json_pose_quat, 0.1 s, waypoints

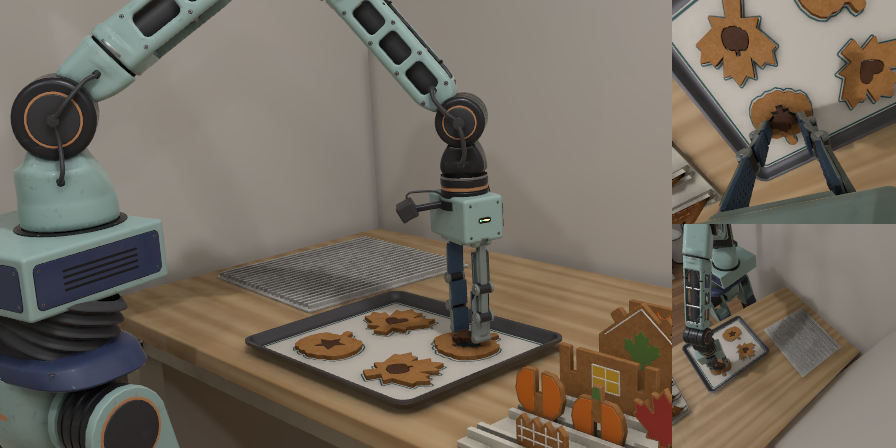R 362 -412 880, 0 0 -100, 46 89 0, 43. Base. Camera -763 -1098 1335, 76 61 -23, 62 -79 -7
{"arm": {"position": [0.362, -0.412, 0.880], "rotation": [0.000, -0.238, -0.971, 0.000], "gripper": 0.043}, "base": [0.000, 0.000, 0.000]}

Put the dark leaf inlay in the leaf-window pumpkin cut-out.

{"arm": {"position": [0.362, -0.415, 0.876], "rotation": [-0.002, -0.241, -0.970, -0.003]}}
